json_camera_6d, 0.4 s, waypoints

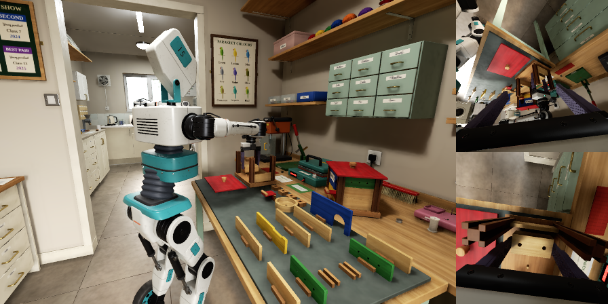R 152 98 1382, 1 98 20, 94 -7 32, 100. L -131 -139 1419, 67 73 -16, 42 -18 89, 128. Base. Camera 1240, 0 -98 -20
{"right": {"position": [0.152, 0.098, 1.382], "rotation": [-0.332, -0.182, 0.926, 0.943, -0.070, 0.324], "gripper": 0.100}, "left": {"position": [-0.131, -0.139, 1.419], "rotation": [-0.619, 0.662, 0.422, 0.416, -0.179, 0.891], "gripper": 0.128}, "base": [0.000, 0.000, 0.000]}

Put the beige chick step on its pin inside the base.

{"right": {"position": [0.152, 0.108, 1.384], "rotation": [-0.332, -0.182, 0.925, 0.943, -0.070, 0.325], "gripper": 0.090}, "left": {"position": [-0.131, -0.139, 1.419], "rotation": [-0.619, 0.662, 0.423, 0.417, -0.179, 0.891], "gripper": 0.128}, "base": [0.000, 0.000, 0.000]}
